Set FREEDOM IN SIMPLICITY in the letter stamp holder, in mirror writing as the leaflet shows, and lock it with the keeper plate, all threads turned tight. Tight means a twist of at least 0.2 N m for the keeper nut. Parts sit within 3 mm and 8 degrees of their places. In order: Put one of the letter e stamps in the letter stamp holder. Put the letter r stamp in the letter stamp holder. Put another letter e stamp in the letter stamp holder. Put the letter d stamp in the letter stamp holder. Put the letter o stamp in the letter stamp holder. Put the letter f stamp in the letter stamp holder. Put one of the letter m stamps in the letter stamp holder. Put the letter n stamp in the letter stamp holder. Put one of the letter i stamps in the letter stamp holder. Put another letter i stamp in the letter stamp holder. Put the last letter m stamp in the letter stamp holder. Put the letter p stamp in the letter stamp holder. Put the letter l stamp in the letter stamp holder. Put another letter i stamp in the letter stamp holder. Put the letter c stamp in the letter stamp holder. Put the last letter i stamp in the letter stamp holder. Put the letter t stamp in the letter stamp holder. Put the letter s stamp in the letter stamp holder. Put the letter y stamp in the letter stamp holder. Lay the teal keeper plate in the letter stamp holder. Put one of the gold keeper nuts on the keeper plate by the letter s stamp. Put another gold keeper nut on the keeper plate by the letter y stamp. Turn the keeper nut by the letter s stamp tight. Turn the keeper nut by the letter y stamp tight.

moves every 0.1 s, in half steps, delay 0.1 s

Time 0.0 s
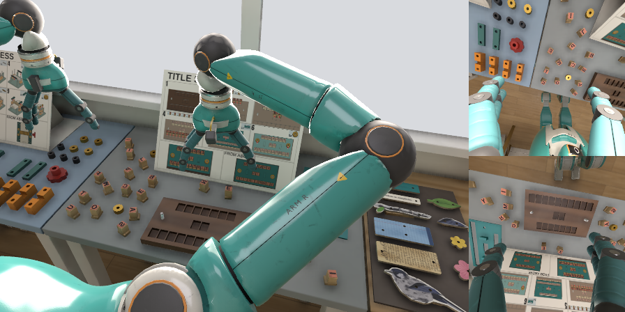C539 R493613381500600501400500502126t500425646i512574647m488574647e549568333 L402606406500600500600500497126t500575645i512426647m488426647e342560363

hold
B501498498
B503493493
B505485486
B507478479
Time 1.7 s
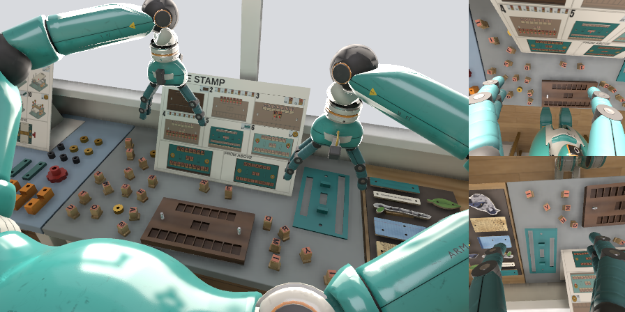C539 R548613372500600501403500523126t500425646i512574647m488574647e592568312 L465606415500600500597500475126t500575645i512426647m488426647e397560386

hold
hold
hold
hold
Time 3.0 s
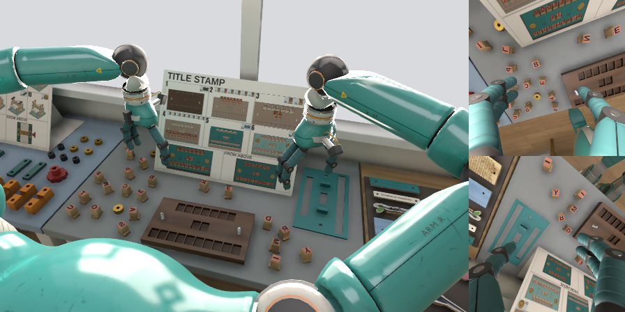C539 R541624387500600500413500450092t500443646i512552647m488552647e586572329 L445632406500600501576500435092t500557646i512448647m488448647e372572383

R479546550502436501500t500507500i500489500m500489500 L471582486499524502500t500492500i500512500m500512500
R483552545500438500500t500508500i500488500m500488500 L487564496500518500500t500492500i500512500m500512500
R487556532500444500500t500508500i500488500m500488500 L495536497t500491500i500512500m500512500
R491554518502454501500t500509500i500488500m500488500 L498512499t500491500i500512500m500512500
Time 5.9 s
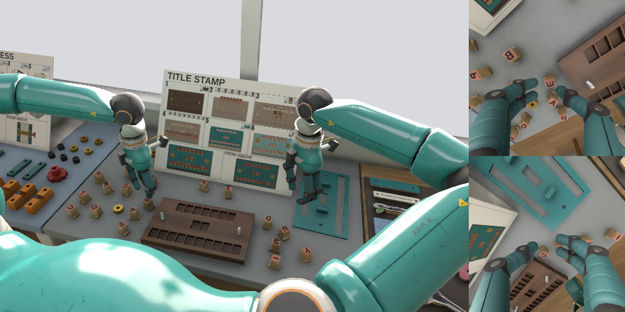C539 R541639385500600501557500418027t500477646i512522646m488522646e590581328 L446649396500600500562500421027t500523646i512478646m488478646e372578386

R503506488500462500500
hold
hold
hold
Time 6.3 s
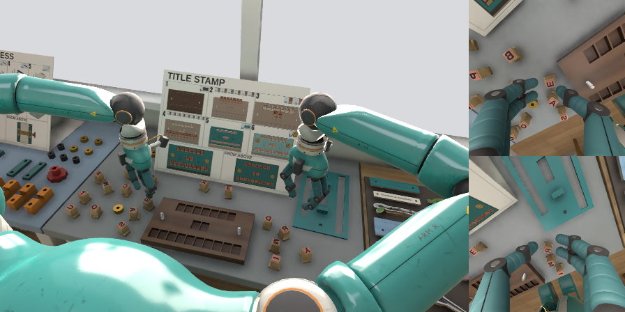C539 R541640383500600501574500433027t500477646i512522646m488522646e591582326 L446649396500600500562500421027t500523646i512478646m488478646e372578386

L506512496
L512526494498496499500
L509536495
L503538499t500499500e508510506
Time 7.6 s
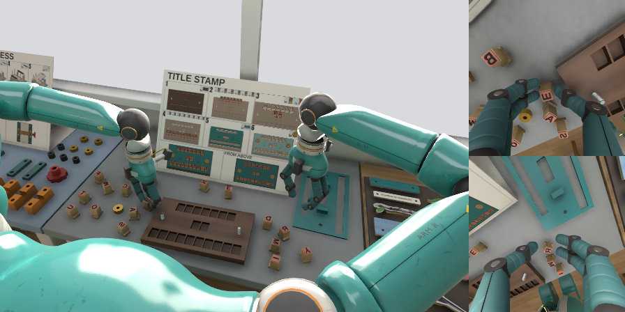C539 R541640383500600500574500433027t500477646i512522646m488522646e591581326 L447658395500600499563499422018t500518645i512483647m488483647e375581388

Lt500490497i500508497m500508497
Lt500499501i500501500m500501500
Lt500500501i500501500m500502500
Lt500498499i500501500m500505499
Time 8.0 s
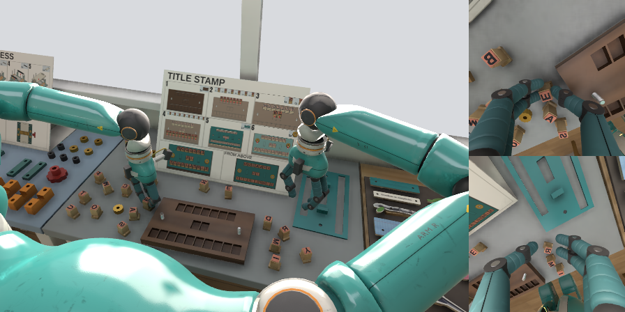C539 R541640383500600500574500433027t500477646i512522646m488522646e591581326 L447658395500600499563499422011t500514645i512488645m488485646e375581388

Lt500496498i500503499
L500496500
L500466500500498500500t500498499i500501500m500504499
L503436499501490498500t500499500i500499501m500503499
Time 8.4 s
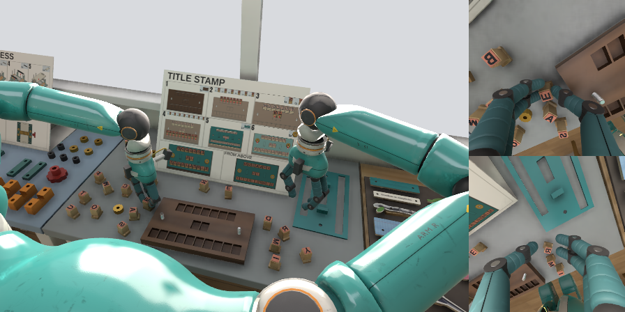C539 R541640383500600500574500433027t500477646i512522646m488522646e591581326 L447657395500600499563499422010t500515645i512489645m488485647e374580387

L515440496502468496500t500500501
L528458493503448493500
L537474493502438492500i500499500m500502499
L543480489501434489500t500499499e522482504
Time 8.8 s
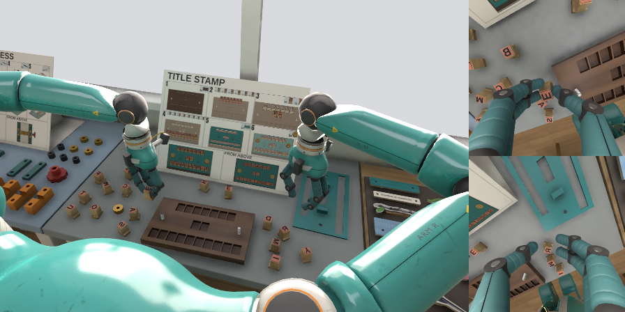C539 R541640383500600500574500433027t500477646i512522646m488522646e591581326 L451645394504600502582498443012t500516646i512488646m488485647e376575387

L548486488499436488500e529480505
L550490488499436488500
L550494488497436488500m500501500
L552496489497436488500
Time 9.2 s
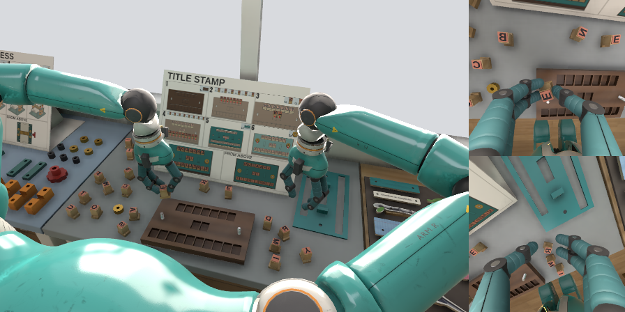C539 R541640383500600500574500433027t500477646i512522646m488522646e591581326 L460643392510599504598491483012t500516645i512487646m488485647e381572388

L553498487496434485500
L551500487494436484500e533488505
L550502488493436486500
L549506490492436485500
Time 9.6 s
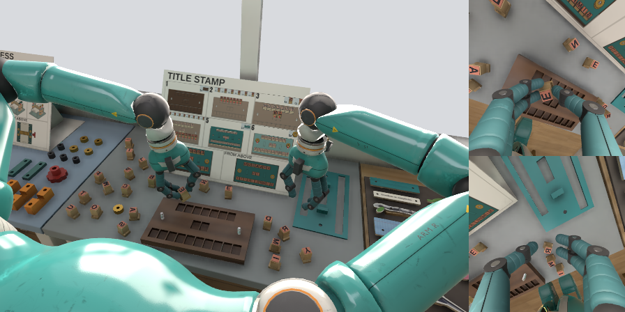C539 R541640383500600500574500433027t500477646i512522646m488522646e591581326 L473643389518598508591481537012t500516645i512487646m488485647e391570390

L545510488490436484500
L540516490490438484500
L530524492492446485500e524504505
L519530493493458488500
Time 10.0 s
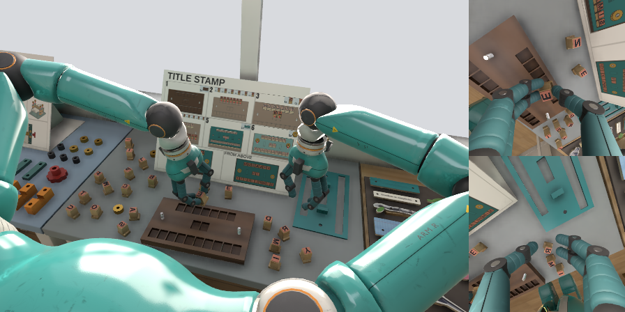C539 R541640383500600500574500433027t500477646i512522646m488522646e591581326 L483645387524596511561476575012t500516645i512487646m488485647e397571391

L508520497496476494500
hold
hold
hold
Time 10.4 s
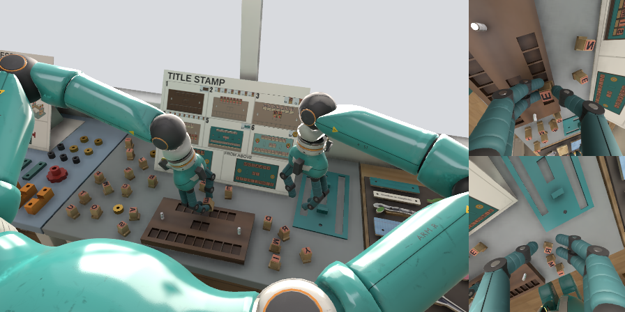C539 R541640383500600500574500433027t500477646i512522646m488522646e591581326 L485649386526596512548476584012t500516645i512487646m488485647e399572392

L509504495498504499500
L515508492497508501500
L512506493497506501500
hold
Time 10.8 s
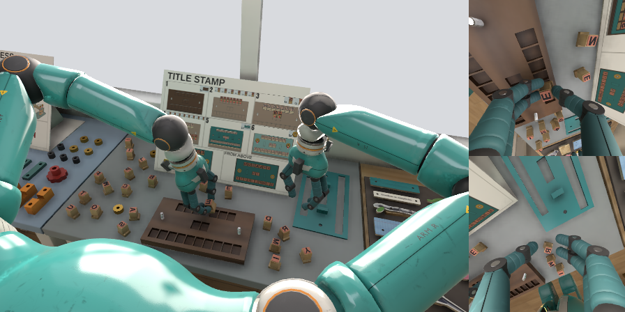C539 R541640383500600500574500433027t500477646i512522646m488522646e591581326 L486650385526596511551477583012t500516645i512487646m488485647e400573392

R500500500
hold
L500502500
L502504501
L502506501501500503500
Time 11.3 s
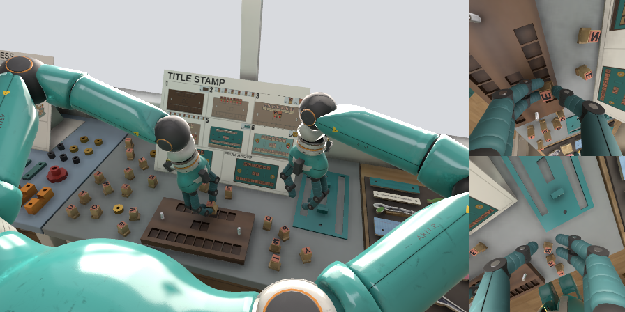C539 R541640383500600500574500433027t500477646i512522646m488522646e591582326 L487650385526596510551477583012t500516645i512487646m488485647e401573393

L502508501
L500508500
L496506498
L494502495499500502500
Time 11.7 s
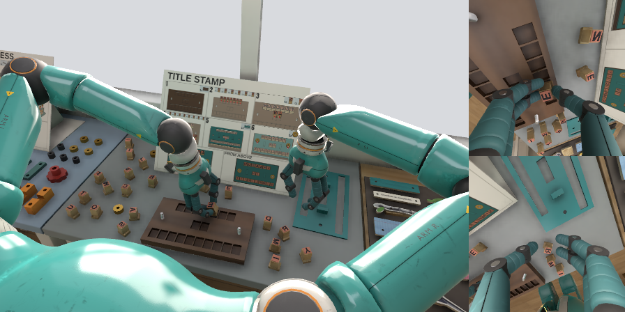C539 R541640383500600500574500433027t500477646i512522646m488522646e591582326 L487652385525596510552478583012t500516645i512487646m488485647e402574393

L499502497494500513500
L507504503488500525500
L514508507484500534500
L515510505484500534500
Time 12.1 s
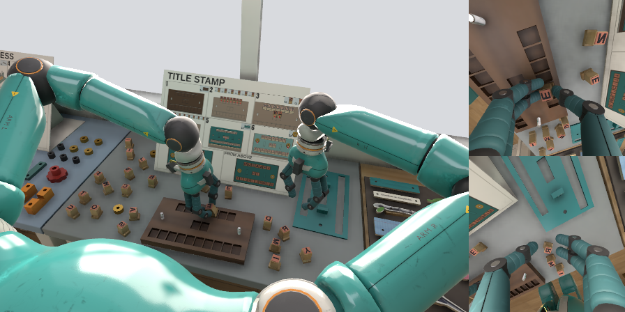C539 R541640383500600500574500433027t500477646i512522646m488522646e591582326 L487652385516599506553487583012t500516645i512487646m488485647e407574393

L510506503490502522500t500499500m500501500
Lt500501500i500499500m500499500
L500500500501500503500t500503500i500497500m500498500
Lt500504500i500496500m500496500
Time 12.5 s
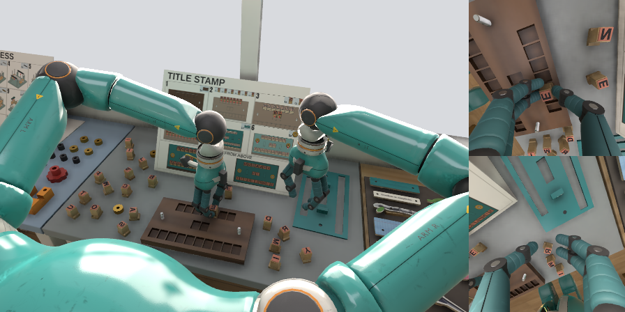C539 R541640383500600500574500433027t500477646i512522646m488522646e591582326 L489654385499600498555502583013t500516645i512487646m488485647e417575393

Li500497500m500497500
Lt500501500i500497500
hold
hold
Li500499500
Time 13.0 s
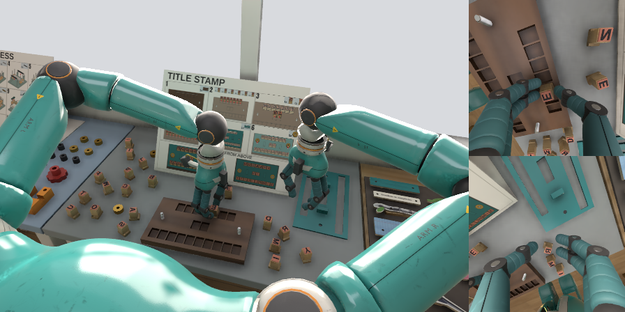C539 R541640383500600500574500433027t500477646i512522646m488522646e591582326 L489654385498600498555502584020t500519645i512483646m488481647e418575393

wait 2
R484514479 L487470500t500504500i500496500m500497499
R466530459 L469444501501498498500e460462490
R464540459 L431450500501496498500t500503500m500497500
R474540470 L396472504500496500500
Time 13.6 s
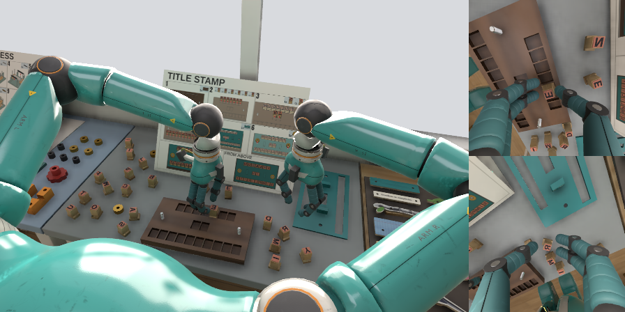C539 R537644378500600501574500433027t500477646i512522646m488522646e591583326 L484646385499600499554501584026t500523645i512479646m488479646e408569392

R485526484 L379488507500496500500
R495508496 L376494505500496500500
L377498503e378500464
R501500498 L377500503499498502500
